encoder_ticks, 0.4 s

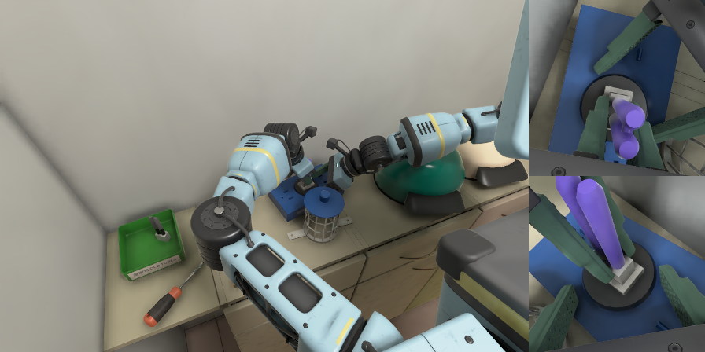R joints 109 12 -110 83 -106 26 26, 575 95 54, 38 61 -69, 85 -53 0, 80. L joints 105 31 -92 76 103 -67 -39, 588 115 78, 7 -39 -92, -99 -16 0, 16. Torso joints 469. Base. Camera 56 400 690, 68 -20 -71, -34 -94 -6
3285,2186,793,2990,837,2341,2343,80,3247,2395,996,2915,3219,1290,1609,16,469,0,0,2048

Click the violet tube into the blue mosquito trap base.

3289,2183,793,2983,853,2343,2329,80,3231,2389,992,2902,3212,1300,1600,10,467,0,0,2048
